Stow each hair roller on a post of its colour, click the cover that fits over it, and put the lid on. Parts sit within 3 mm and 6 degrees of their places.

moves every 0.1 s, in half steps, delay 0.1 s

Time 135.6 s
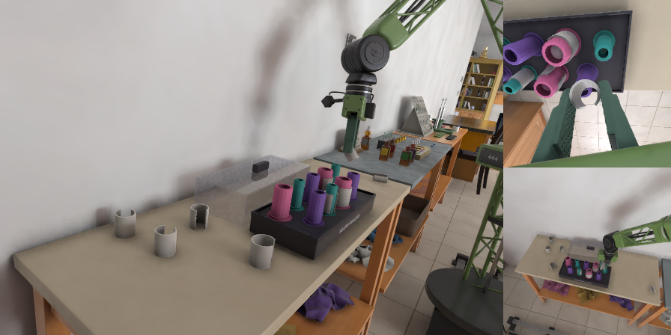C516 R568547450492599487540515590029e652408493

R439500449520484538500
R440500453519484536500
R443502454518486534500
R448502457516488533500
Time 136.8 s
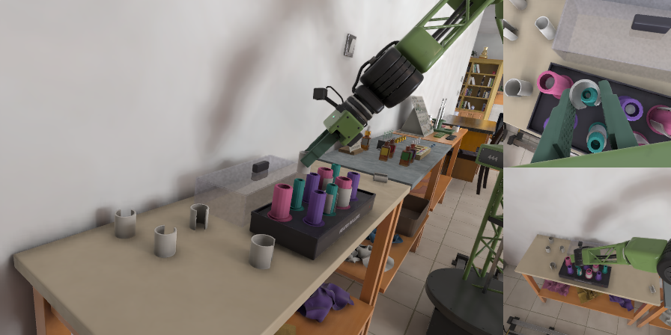C516 R534548421441580506511500599029e650428467

R497508497
hold
hold
hold
R500506500
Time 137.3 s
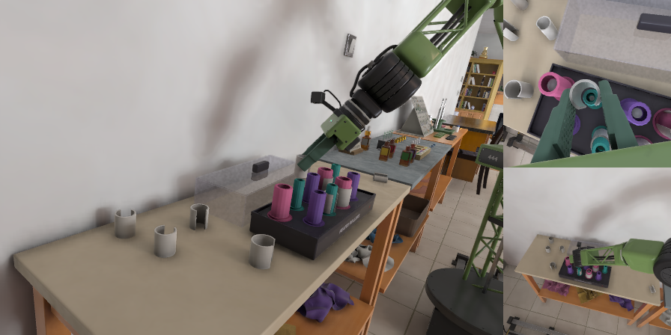C516 R534549421441580506511500599029e650429466

R498512501
R498516501
R500518500
R500528500
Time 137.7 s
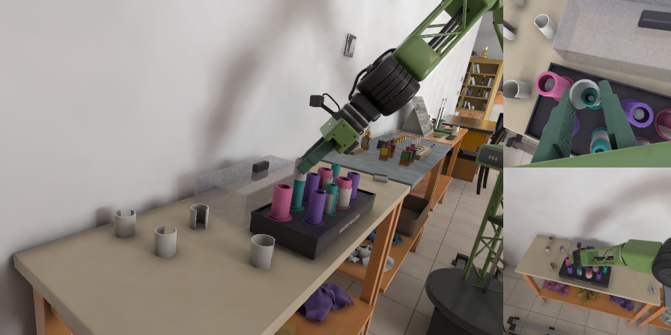C516 R534552421441580507511500599029e649431466

R500540500
R500552500
R500556500
R499546498
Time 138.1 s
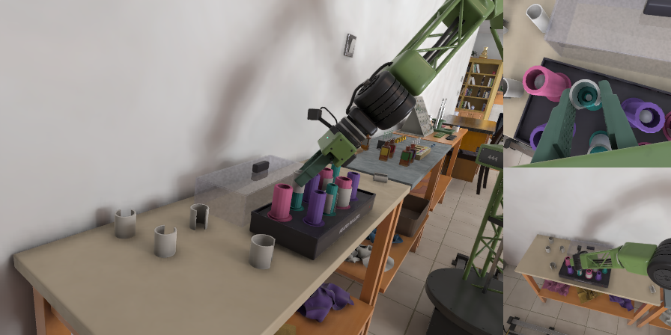C516 R534561421441580507511500599029e646437464

R500528500
R500522500
R500524500
R500526500
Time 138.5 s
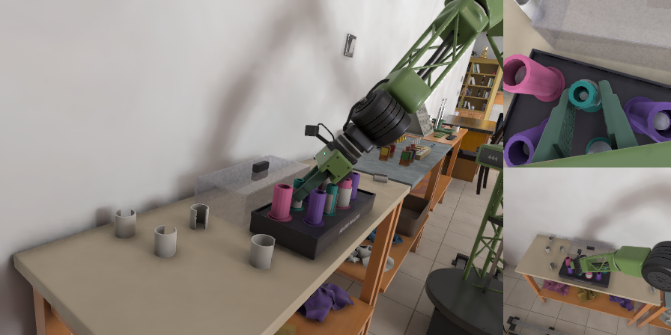C516 R534567421440580507511500599029e644440463

R500530500
hold
hold
R498518501
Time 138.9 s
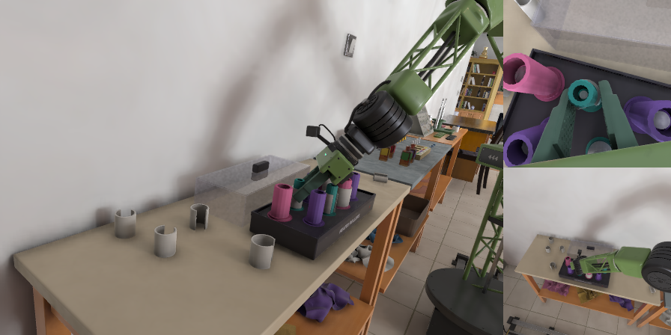C516 R534567421439579507511500599029e645440463

R498508501
R498506501
hold
hold
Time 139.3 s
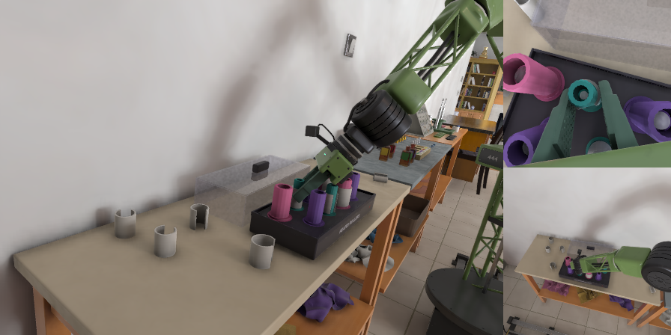C516 R534567421440580507511500599029e645440463

R500502500
hold
hold
hold
R500500500
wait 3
R500500500500500500510
hold
hold
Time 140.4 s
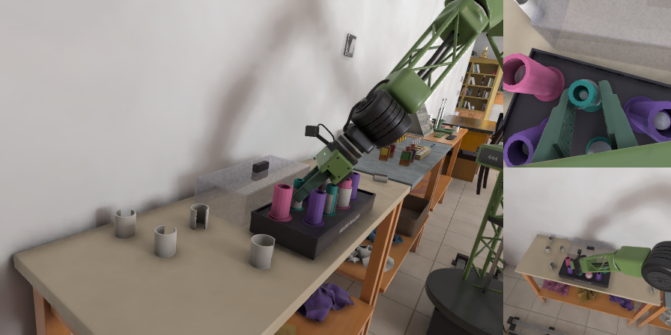C516 R534567421441580506511500599033e645440463

hold
R500498500
R500490500
R500478500
